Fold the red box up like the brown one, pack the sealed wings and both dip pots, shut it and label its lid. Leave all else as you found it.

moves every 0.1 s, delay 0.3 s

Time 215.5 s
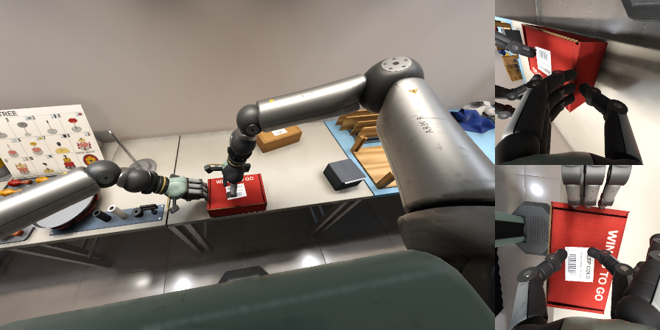C551 R482637330473596489468501595031t500475645i523602629m500524647r477599632e570538331 L458645329570570516432571484004t500512645i523490646m500490646r477490646e364573259 E491552

R536483491504486500500 L479472472499501509500t500511500i500481503m500483502r500489500
R545490489504487500500 L480476464498502509500i500485502
R549495489503489500500e541493485 L481479460498502509500i500492501
R549498489502490500500e541495483 L482481460498502509500
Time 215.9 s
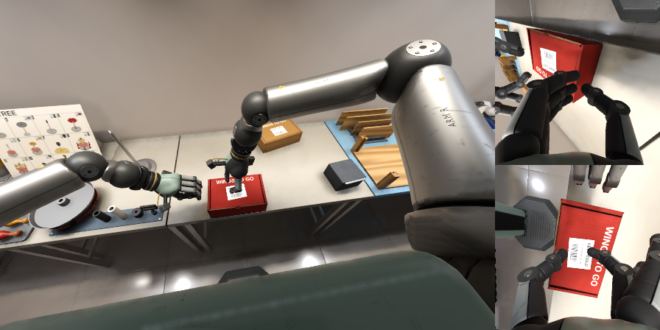C552 R487627329474596489458499591030t500475645i523602629m500523647r477599632e576531328 L452636324564575515427566483009t500516645i523492644m500489645r477485646e362566254 E491552

R549500488502491500500e541498480 L485484466498501507500
R549500488503491500500 L488488474499501505500
R549499488503491499500 L494494485499501503500
R549499488502491499500
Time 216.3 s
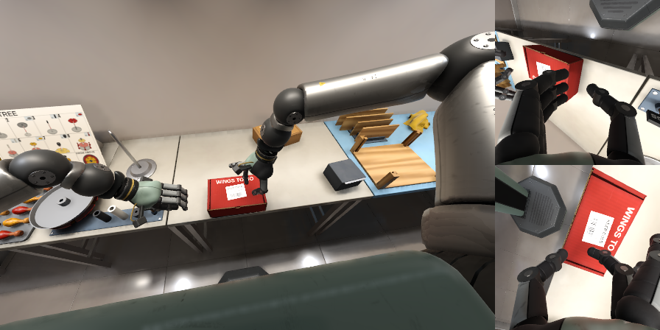C551 R507624325475596490443494582030t500475645i523602629m500523647r477599632e594528322 L443627308554583512418555484029t500524645i523478646m500478646r477477646e357558242 E491552

R549499489502491499500 L501499500
R547500489502491500500e537507466
R540499490502493500500
R531499492502495499500
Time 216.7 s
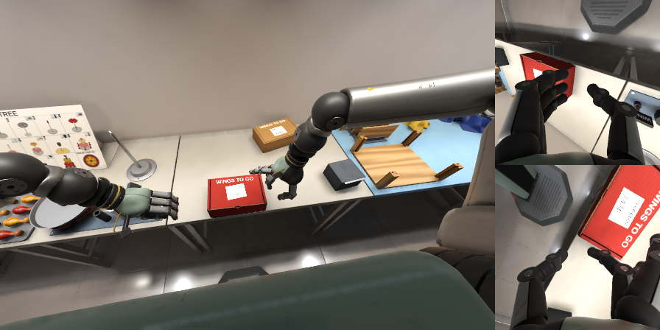C551 R528624320477597490432491573030t500475645i523602629m500523647r477599632e613529310 L439623302550586510416551484029t500525645i523478646m500477646r477477646e356555237 E491552

R517500495501497499500
hold
hold
hold
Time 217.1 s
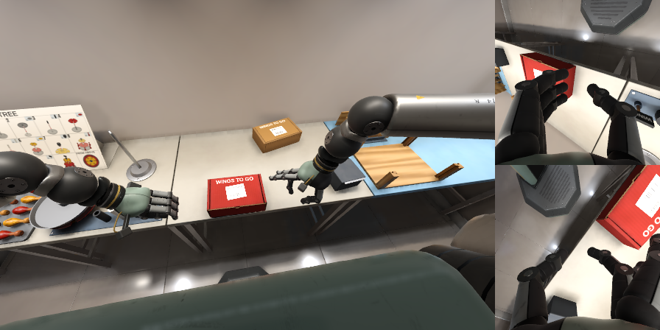C551 R545624316477597491425489565030t500475645i523602629m500523647r477599632e627533296 L439623302550586510416551484029t500525645i523478646m500477646r477477646e355555238 E491552

hold
hold
R501499498
hold
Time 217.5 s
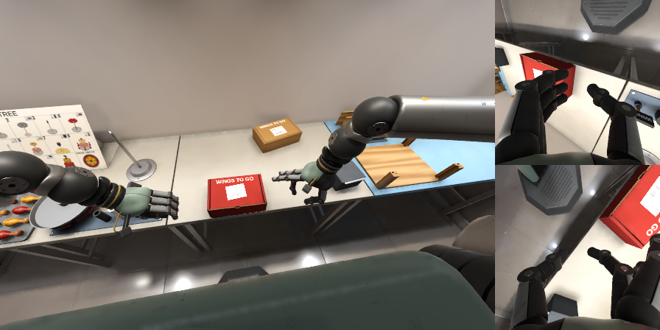C551 R547624316478597491424489564030t500475645i523602629m500523647r477599632e628533295 L439623302550586510416551484029t500525645i523478646m500477646r477477646e356555238 E491552

L500500499
hold
hold
hold
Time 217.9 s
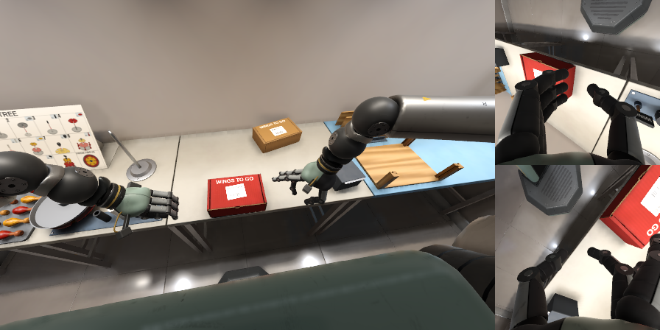C551 R547624316478597491424489564030t500475645i523602629m500523647r477599632e628533295 L439623302550586510416551484029t500525645i523478646m500477646r477477646e356555238 E491552

hold
hold
hold
hold
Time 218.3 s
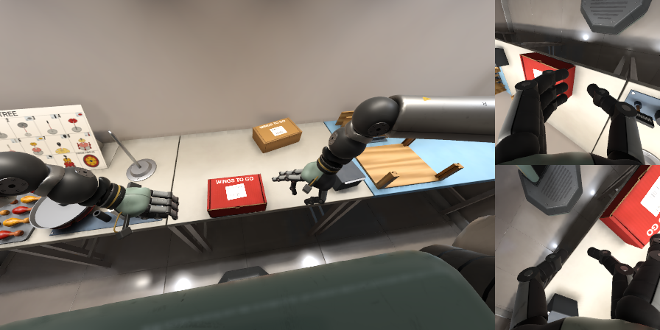C551 R547624316478597491424489564030t500475645i523602629m500523647r477599632e628533295 L439623302550586510416551484029t500525645i523478646m500477646r477477646e356555238 E491552

hold
hold
hold
hold
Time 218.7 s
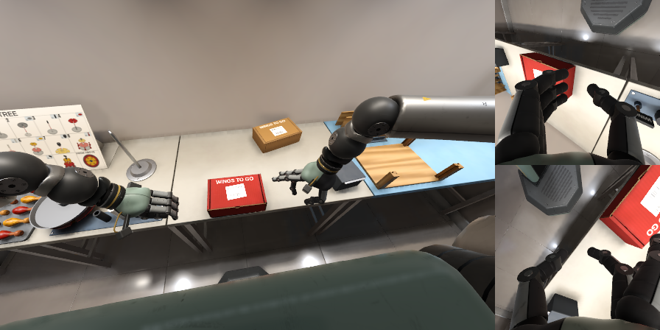C551 R547624316478597491424489564030t500475645i523602629m500523647r477599632e628533295 L439623302550586510416551484029t500525645i523478646m500477646r477477646e356555238 E491552

done
